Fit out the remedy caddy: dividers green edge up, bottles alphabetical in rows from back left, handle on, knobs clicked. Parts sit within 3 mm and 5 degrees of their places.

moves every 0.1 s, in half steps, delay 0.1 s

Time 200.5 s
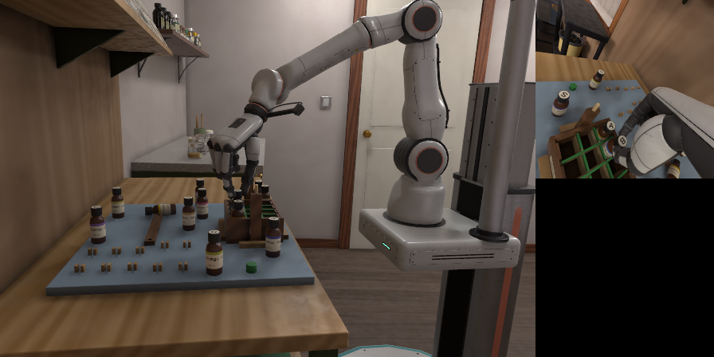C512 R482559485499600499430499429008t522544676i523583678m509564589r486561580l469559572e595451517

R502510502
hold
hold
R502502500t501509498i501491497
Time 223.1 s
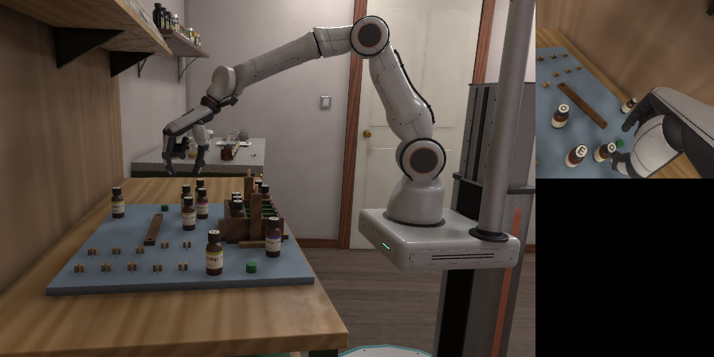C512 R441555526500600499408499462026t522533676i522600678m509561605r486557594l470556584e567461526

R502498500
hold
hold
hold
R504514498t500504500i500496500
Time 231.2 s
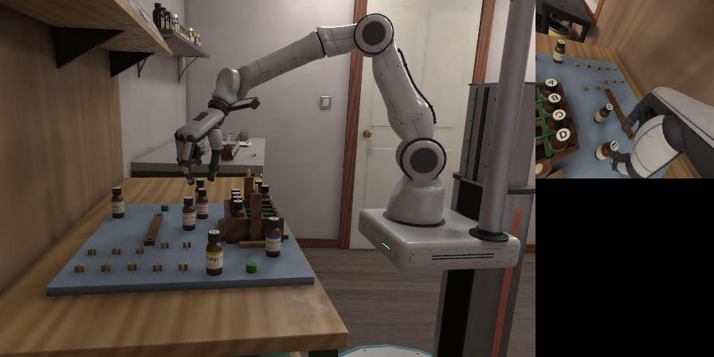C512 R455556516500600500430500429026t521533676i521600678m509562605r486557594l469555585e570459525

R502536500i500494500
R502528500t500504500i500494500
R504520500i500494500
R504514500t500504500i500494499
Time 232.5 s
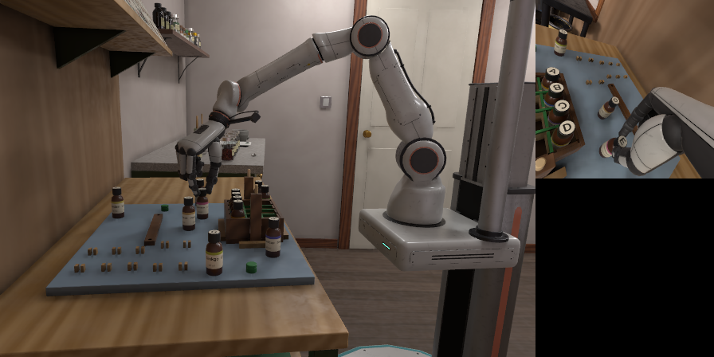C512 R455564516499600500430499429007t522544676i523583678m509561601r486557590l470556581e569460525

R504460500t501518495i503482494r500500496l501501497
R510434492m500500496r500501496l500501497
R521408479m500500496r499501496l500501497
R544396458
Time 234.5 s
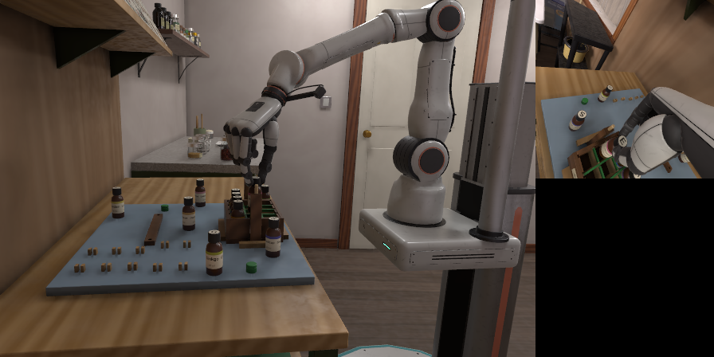C512 R494547477499600500430499429008t521544677i522583678m510565589r486560579l469559572e611450518

R500514502498500500500
R500522500
R502526500
R502534502
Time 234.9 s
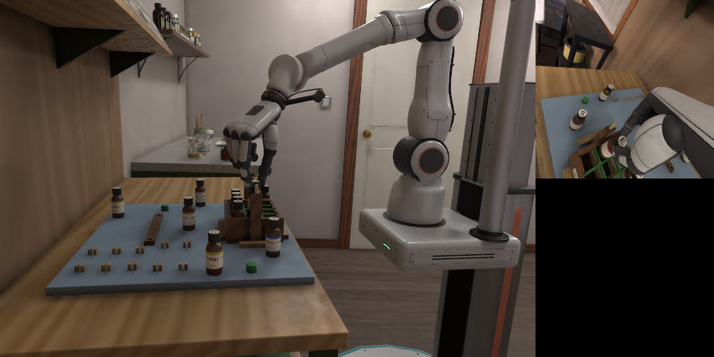C512 R493551477499600499430499429008t521544677i522583678m510565589r486560579l469559572e609450518

R500540502
R500540500
R502534500
R502522502
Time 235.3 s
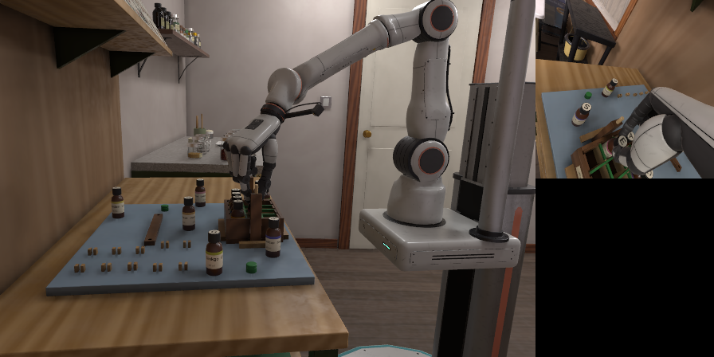C512 R493559476499600499430499429008t521544677i522583678m510565589r486560579l469559572e605450517

R502510502
hold
R502500500
hold
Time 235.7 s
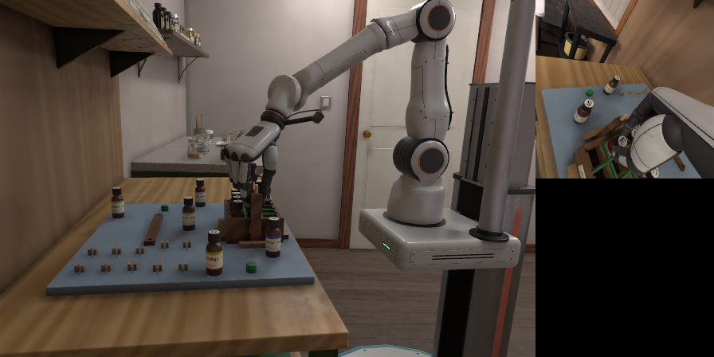C512 R493561477499600499430499429008t521544677i522583678m510565589r486560579l469559572e604450517

hold
R500502502t502514496i502487496
Rt501505499i501495499
Rt500499500i500501500
Rt500499500i500501500
R502498500t500498500i500502500
R502492500t500498500i500502500
R500478502t500495500i499507500m500499502r500499502l500499502
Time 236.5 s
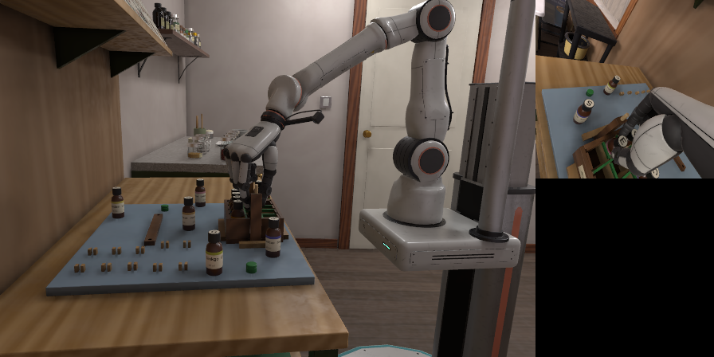C512 R494561476499600499430499429013t521542677i522586679m510565589r486560579l469559572e605450517

R500462502t500490500i499512499m500496506r500496504
R502436504i499512500m500496508r500498508l501497507
R502414510t500496500m499499510r500499506l501498505
R504416532500504500500i500503500m499500506r500500505l502497505
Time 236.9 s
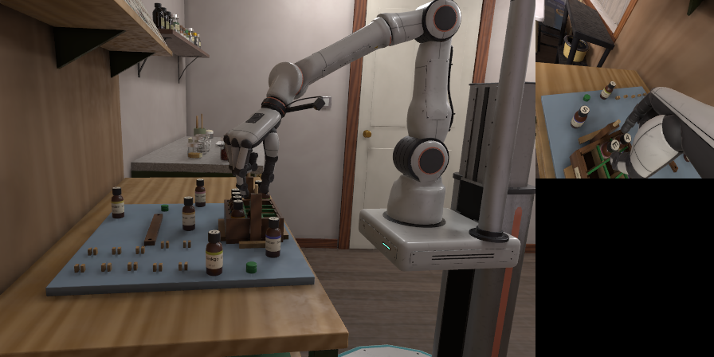C512 R494548477499600499430498429026t521533677i521599678m509561597r486557587l469556578e610450518

R507432556500508500500m500500504r500500503l501499506
R510462587500512498500m500500503r500500503
R511486609500514498500m500500503r500500503
R512498623502516498500m500500503r500500503l500500502
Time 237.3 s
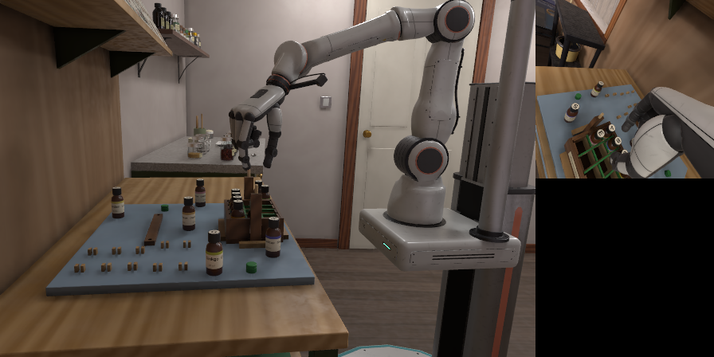C512 R495539494498600498424498435026t521533677i522600678m509561602r486557591l470555584e618451517

R512502627502518498500m500501503r500500503
R512512627502518498500
R512526617502516496500
R511554601504514496500
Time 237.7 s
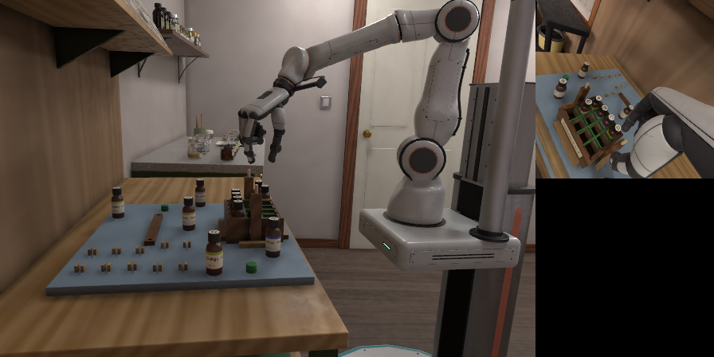C512 R498541520498600498417498445026t521533677i522600678m509561605r486557594l470555585e619451515

R508576576504510498500
R506570544
R503548520502502500500
R502524506502502500500
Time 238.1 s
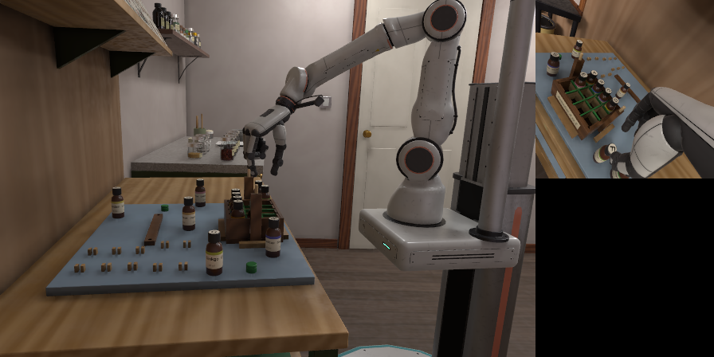C512 R499555531499600499414499449026t521533677i522600678m509561605r486557594l470555585e612450516

hold
R502500500
hold
hold
hold
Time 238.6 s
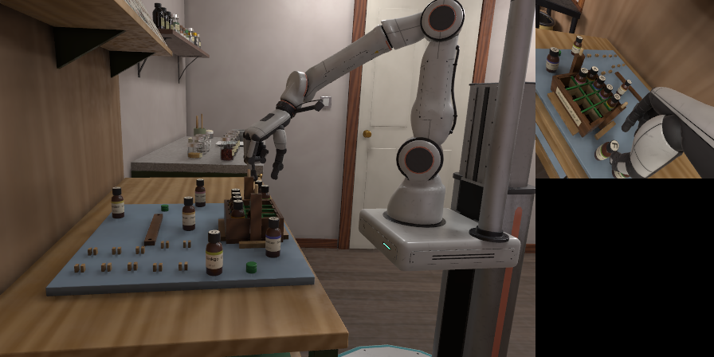C512 R499556532499600500414499449026t521533677i522600678m509561605r486557594l470555585e612450516

R500514500t500506500i500495500
R500528500
R502536500t500505500i500495500
R502532500t500504500i500495500
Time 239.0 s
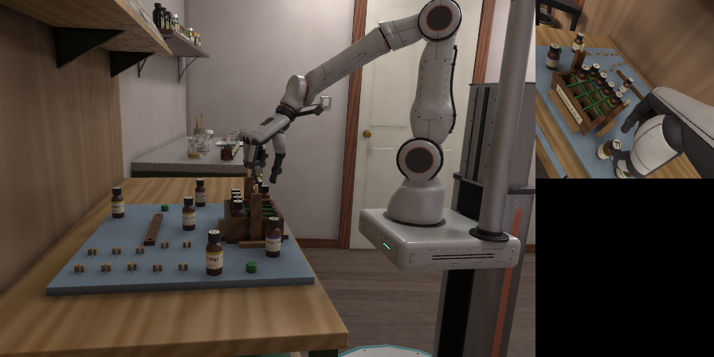C512 R499561532499600500414499449019t521539677i522596678m509561605r486557594l470555585e610450517

R502524500t500504500i500495500
R500512500502500500500t500504500i500494500
Rt500504500i500494500
Rt500504500i500494500
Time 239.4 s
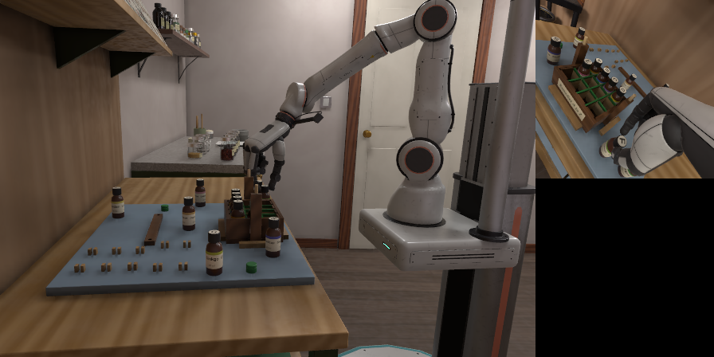C512 R499564532499600500414500449011t522543677i522589678m509562605r486557594l470555585e608450518

Rt499505500i500494500
Rt500501500i500498500
Rt500507498i501493498m500500499r500500499l500501499
Rt501513495i502487495m500500496r500500496l501501496
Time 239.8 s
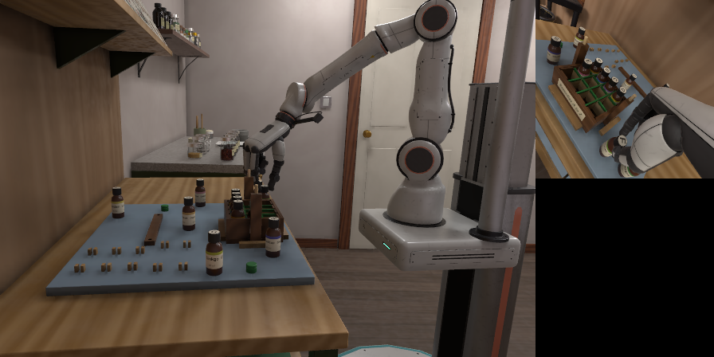C512 R499564532499600501414500449008t521544677i522586679m509562605r486557594l470555585e609450518

Rt502518494i503482494m500499495
R500494500i503483494m500500495r500500496l501501496
R500478500t502518495m500500495r500500496l501501496
R502460498m500500496r500500496
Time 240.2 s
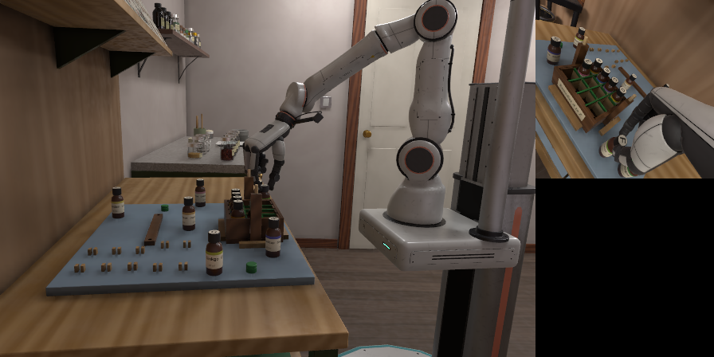C512 R499563531499600500414500449006t522546676i523585678m509562599r486557588l470557579e609450517

R507432486500498500500m500500496r500501496l500501497
R511410471500496500500m500500496r499501496l500501497
R521412441500490500500
R526432415498486498500t501517495m500500496r499501496l500501497
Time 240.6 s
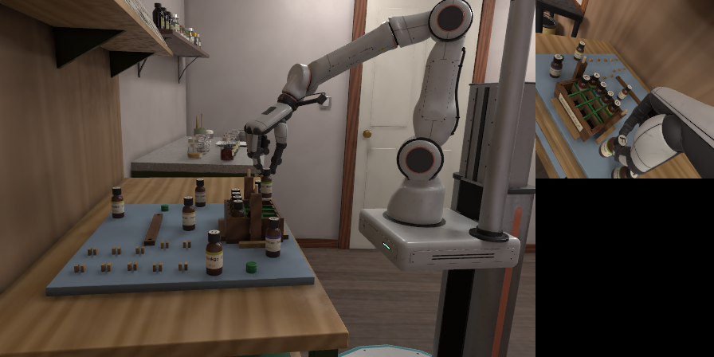C512 R501546524498600501416499446006t522546676i523585678m509562594r486558583l470558576e620451514

R517464397500484498500
R502486386500482498500m500501497r500502497l500501497
R475500387498480498500
R455502394496480500500m500502498r500502499
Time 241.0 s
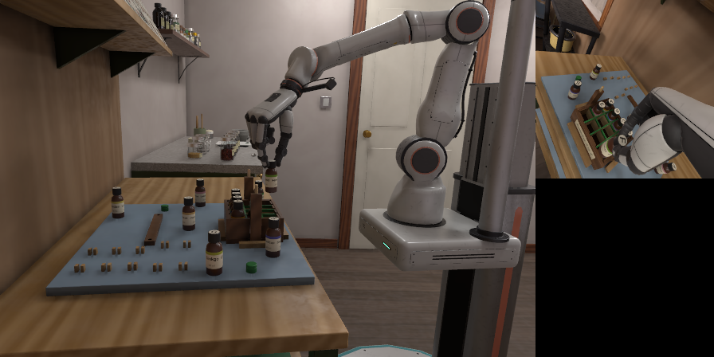C512 R502541501500600502423501436007t522546676i523585678m510563590r486560580l469559572e623451516

R448506415496484500500
R457510440496490502500
R472522465496494502500
R487528485
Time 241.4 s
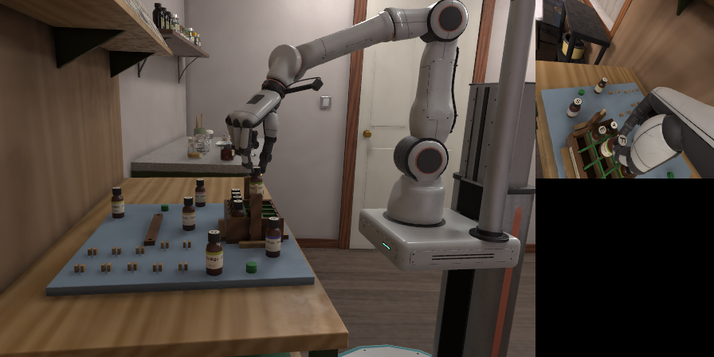C512 R493544487500600501430501429008t522546676i523585678m510564589r486560580l469559572e611450518

R496520498
R500506500498500502500
hold
hold
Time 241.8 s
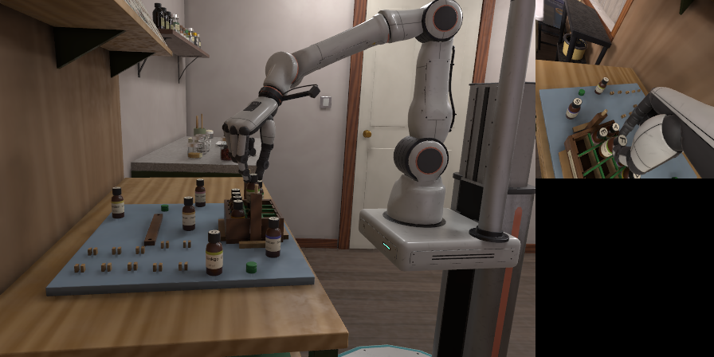C512 R492547486500600500430500429008t522546676i523585678m510564589r486560580l469559572e609450518

R502506504498500504500
R502514506
R504522506
R502526502
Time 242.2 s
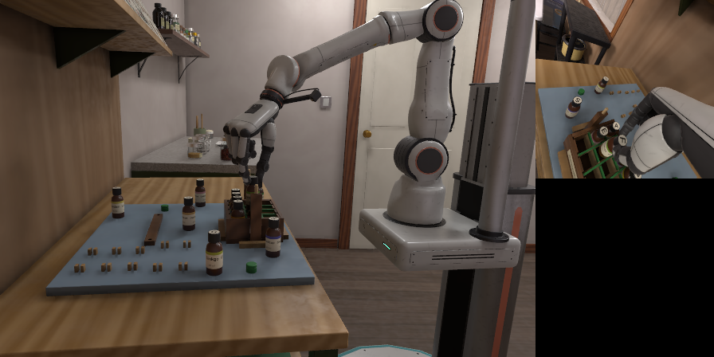C512 R492550487498600499430498429008t522546676i523585678m510564589r486560580l469559572e609450518

R502536500
R500542500
R500542502
R500534502500500502500
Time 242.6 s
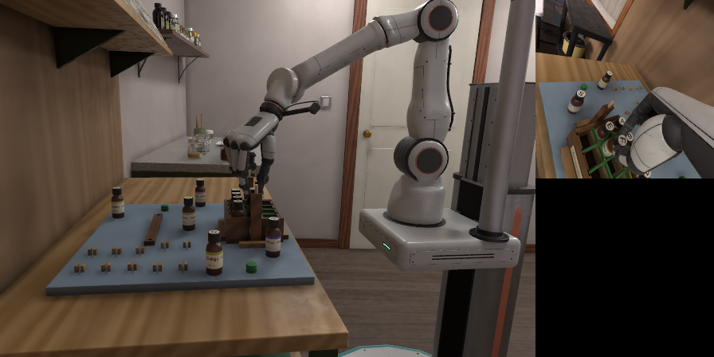C512 R492558487498600499430498429008t522546676i523585678m510564589r486560580l469559572e605450518

R502522502
R502510500
hold
hold
hold
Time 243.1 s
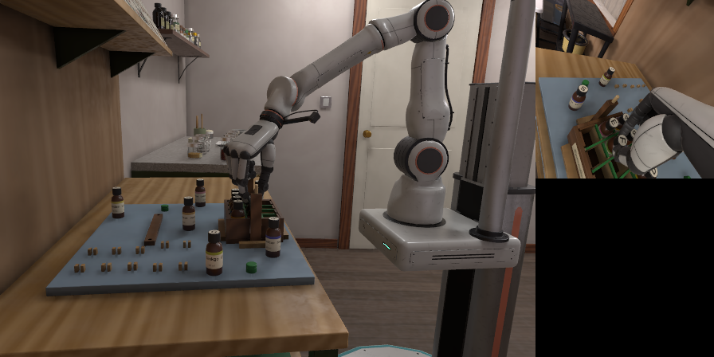C512 R492561487498600499430498429008t522546676i523585678m510564589r486560580l469559572e604450518

R502502502t501509498i501492498
Rt499500500i500499500
Rt500499500i500501500
Rt500498500i500501500
R500500500t500498500i500502500
R500492500t500498500i499503500
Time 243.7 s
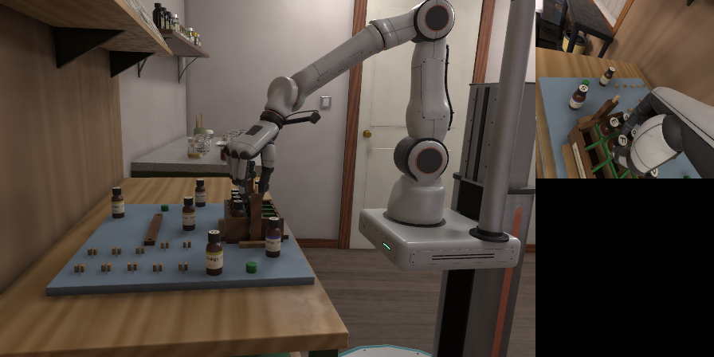C512 R492562487498600499430498429011t521543676i523587678m510564589r486560580l469559572e604450518

R500478502t500492500i499510500m500497504r500500504l501498504
R502462502t500491500i499511500m500499505r500498505l500498505
R502436498m499499511r500497510l501497508
R498418492m499501507l501498506
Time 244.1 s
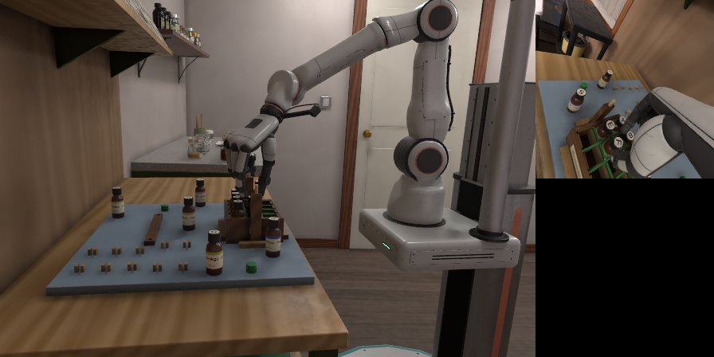C512 R492554487497600499430498429025t521535677i521598678m509562595r486558586l469557577e608450518

R491424472m500500504r500500505l500500504
R486448449m500500503r500500503l500500502
R478474419m500500503r500500503l501500503
R471490396500500498500m500500503l501500502
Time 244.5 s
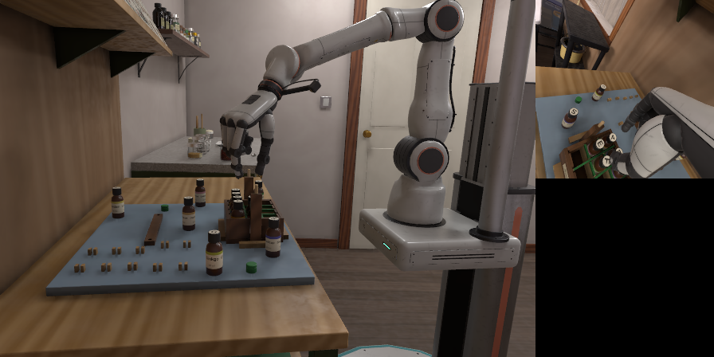C512 R489542476498600499430498429026t521534676i522600678m509562601r486558592l469556582e608450518

R470500386m500500503r500500502l501500502
R468500382m500500503
R470504382
R470514382m500500502
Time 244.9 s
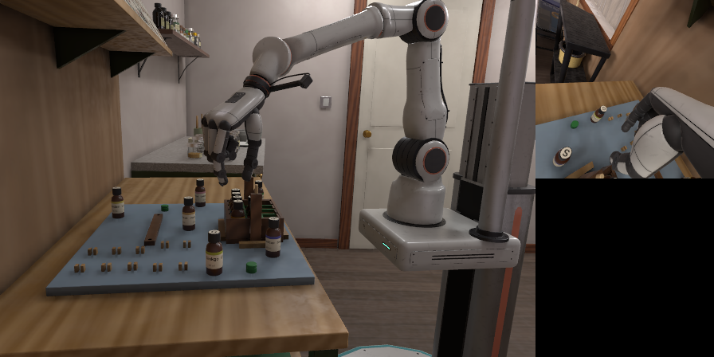C512 R482542451500600500430500429026t521534676i522600678m509562604r486558594l470556584e595451513

R471540392
R475560403
R483560431498500500500
R492544460
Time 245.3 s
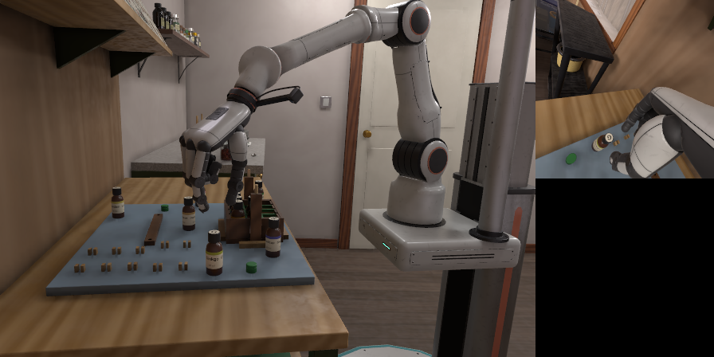C512 R476553430500600501430501429026t521534676i522600678m509562605r486558594l470556584e582455504

R497520484
hold
hold
hold
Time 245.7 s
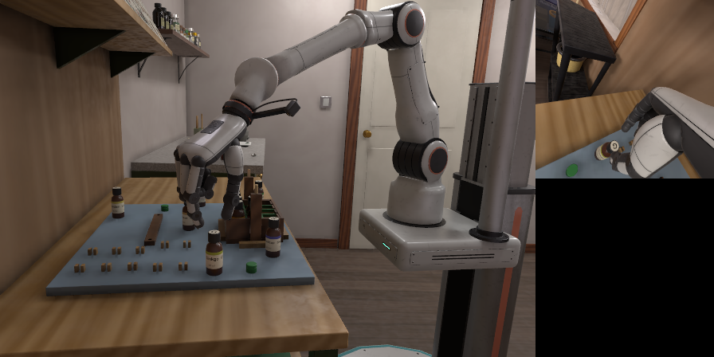C512 R476555428500600500430500429026t521534676i522600678m509562605r486558594l470556584e580456503

hold
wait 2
R502496504
hold
hold
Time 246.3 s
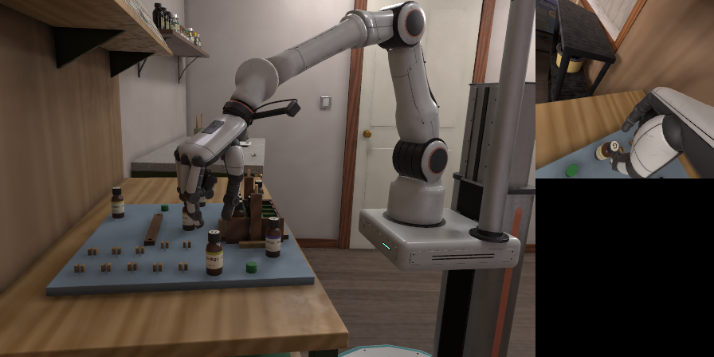C512 R476555428500600500430500429026t521534676i522600678m509562605r486558594l470556584e581456503

hold
R500514502t500505500i500494499
R500530502
R502536504i500494500
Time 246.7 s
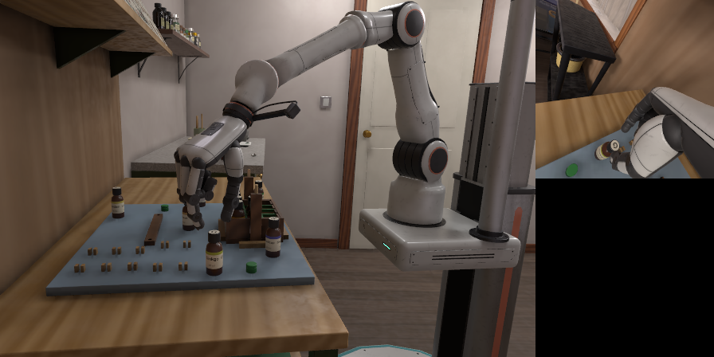C512 R476559428500600500430500429020t521537676i522596678m509562605r486558594l470556584e579456502

R502530502498498502500t500504500i500496500
R502520502i500496500
R502512502t500504500i500495500
R502504502t500504500
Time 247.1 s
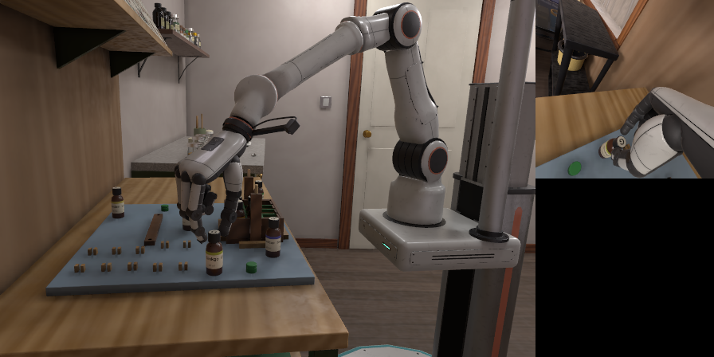C512 R476564428499600499430499428014t522541677i522591678m509562605r486558594l470556584e578457501

Rt500504500i500496500
Rt499504500i500495500
Rt499504500i500495500
Rt500501500i500499500
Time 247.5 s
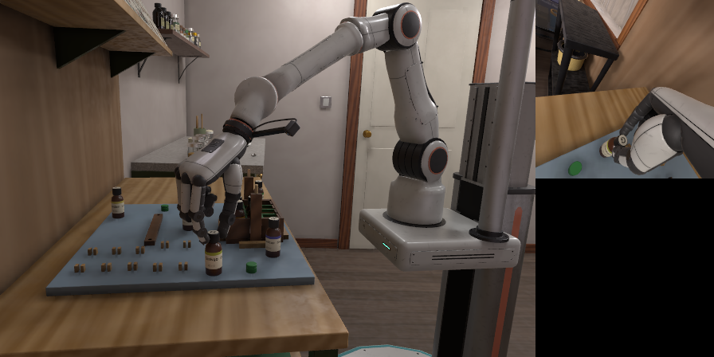C512 R476564428499600499430499428009t521544677i522586679m509562606r486558594l470556584e578457501

Rt501507498i501494498m500500498r500500498l500500499
R502496504t502513496i502488496m500499495r500500496l500500496
R502492502t502518494i503483494r500500496l501501496
R502476502m500500495r500500496l501501496
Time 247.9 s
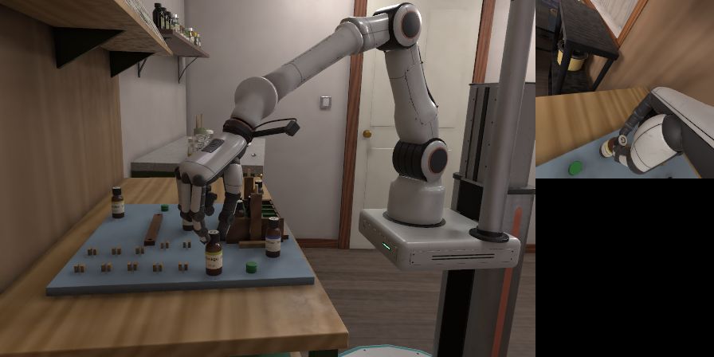C512 R476564428499600499430499428006t521546676i522585678m509561602r486558590l470556581e578457501

R502458504t502517495i503483494m500500495r500500496l501501496
R505430516r500500496
R508408532m500500496r500501496l500501497
R515394563m500500496r500501496l500501497
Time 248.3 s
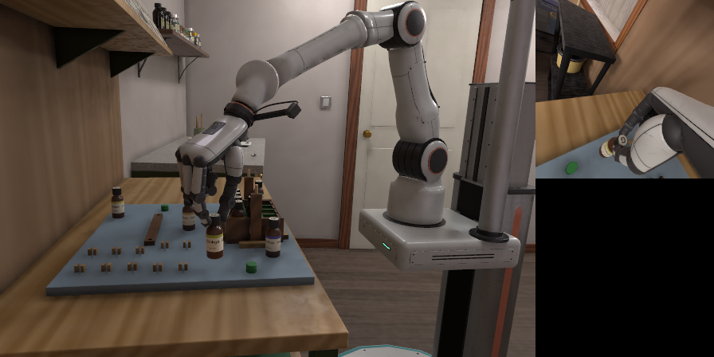C512 R476551431499600499430498428006t521546676i523585678m509562597r486558586l470557577e584454505

R520392591
R525406611m500500496r499501496l500501497
R528426622
R530458628m500501497r499501497l500501498
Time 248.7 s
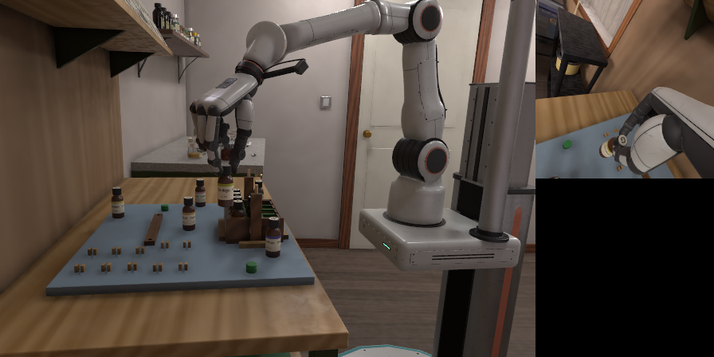C512 R481531453498600498430497428006t521546676i523585678m510562592r486559581l469559573e598451515

R528482628
R528498624m500502498r500502499
R528502626
R526514617
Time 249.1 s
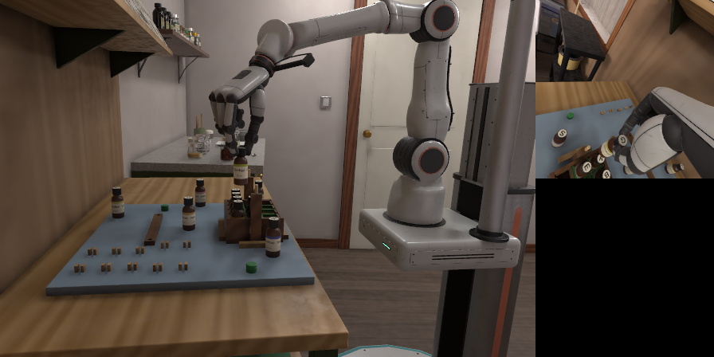C512 R487529479498600498430497428007t521546676i523585678m510564589r486560580l469559572e609450518

R523530603
R516558575
R510580547
R505574520
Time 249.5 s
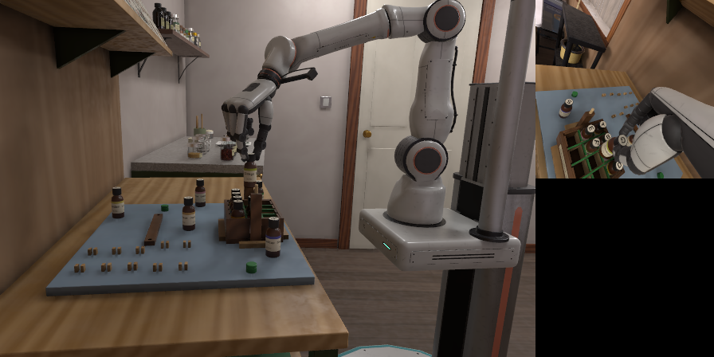C512 R490540496498600498430497428007t521546676i523585678m510564589r486561580l469559572e610450518

R504550506
R502522502
hold
hold
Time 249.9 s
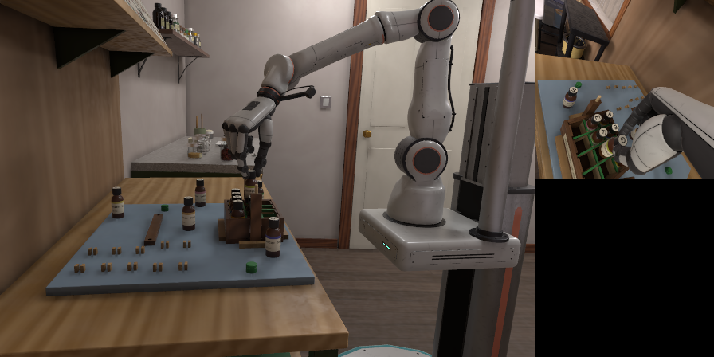C512 R490547497499600499430499428007t521546676i523585678m510564589r486561580l469559572e608450518

hold
R502506502500502502500
R504516502
R504522502498500502500t503517495i502484495
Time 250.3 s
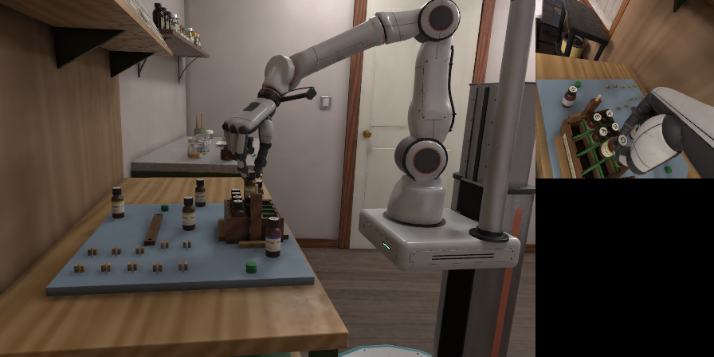C512 R491549497498600499430498429007t521546676i523585678m510564589r486561580l469559572e608450518

R502526502
R502534502
R502542500
R500540500
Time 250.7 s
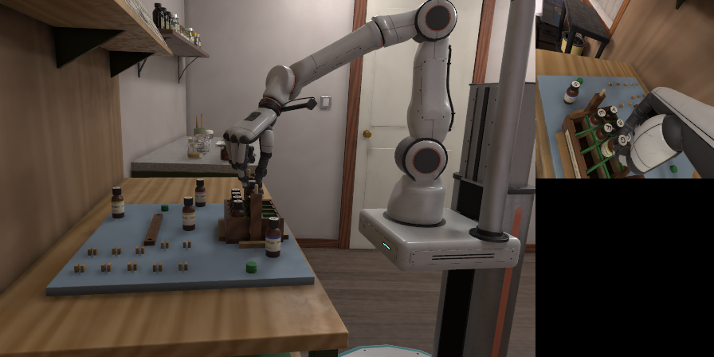C512 R491556497498600498430497429007t522546676i522585678m510564589r486561580l469559572e605450518

R502534500
R502520500
R502510502
hold
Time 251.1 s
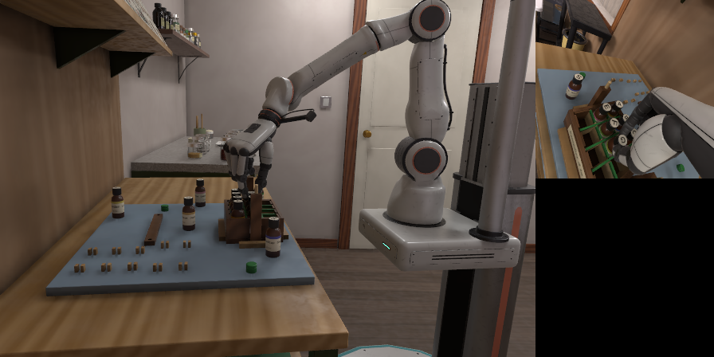C512 R491562497498600498430497429007t522546676i522585678m510564589r486561580l469559572e603450518

R502500500
hold
hold
hold
hold
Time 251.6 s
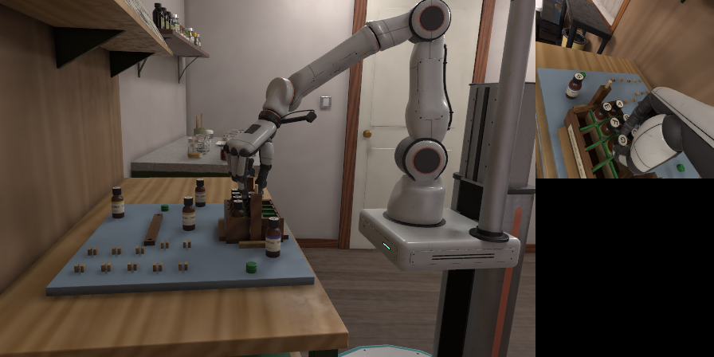C512 R491562497498600498430497429007t522546676i522585678m510564589r486561580l469559572e603450518

R500500500
R500502500
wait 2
R502502500t501509498i501492498
R502504500t499500500i500499500
Rt500499500i500501500
Rt500498500i500502500
R500500500i500502500
R500492500t501498500i500503500
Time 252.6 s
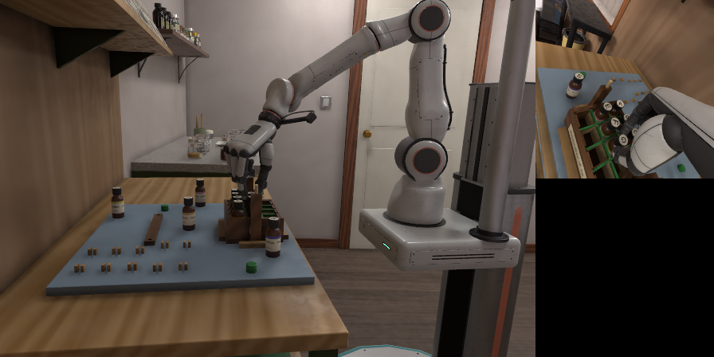C512 R491562497498600498430497429011t522543676i522588678m510564589r486561580l469559572e602450518

R502476502t500492500i499509500m500497504r500499502l501498504
R502460502t500490500i499511500m500499505r500497509l500498504
R502434504m499499511r500499507l501497508
R502416510m499501507r500499504
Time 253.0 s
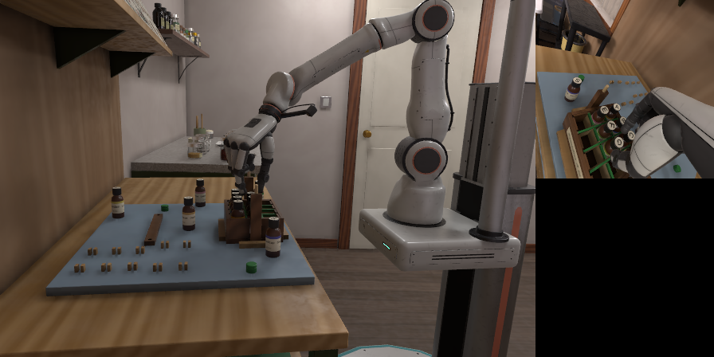C512 R491554497497600498430497429025t522534676i521598678m509562595r486558587l469557577e607450518

R502424534m499501506r500500503l500500504
R503450560m500500503l500500503
R506476590500500498500m500500503r500500503
R507494612502500496500m500500503r500500503l501500502
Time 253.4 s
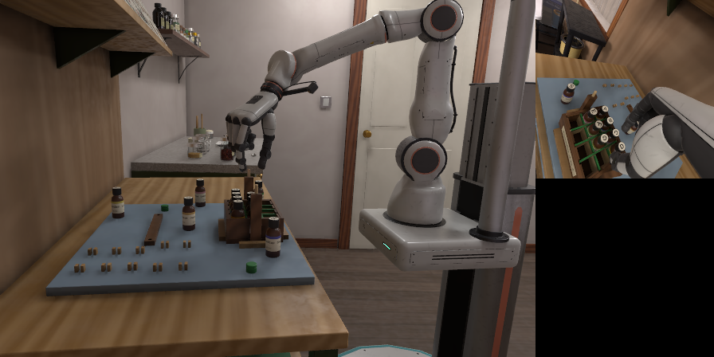C512 R492542509497600498430497429027t522533676i522600678m509562601r486558590l469556582e610450517

R508506625m500500503r500500503l501500502
R508516629m500500503
R508538621r500499502
R507562604502500496500
